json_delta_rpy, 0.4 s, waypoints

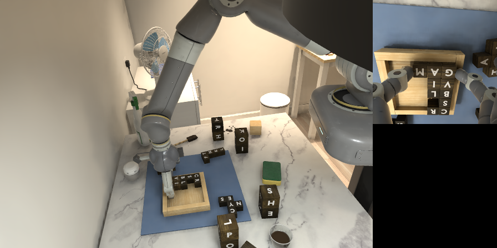R 622 62 58, 1 -3 -100, 25 -97 3, 72, tips 0 -49 176, 30 105 171, 0 46 178, -30 109 169. Camera 367 671 721, 22 -81 -54, -98 -18 -12

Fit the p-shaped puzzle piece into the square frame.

{"arm": {"position": {"x": 0.1, "y": 0.1, "z": 0.9}, "grip": 0.50, "thumb": {"thumb_x": 0.0, "thumb_y": -2.6, "thumb_z": 0.0}, "index": {"index_x": 0.0, "index_y": 0.4, "index_z": -0.3}, "middle": {"middle_x": 0.0, "middle_y": 2.5, "middle_z": 0.2}, "ring": {"ring_x": 0.0, "ring_y": 0.2, "ring_z": -0.1}}}
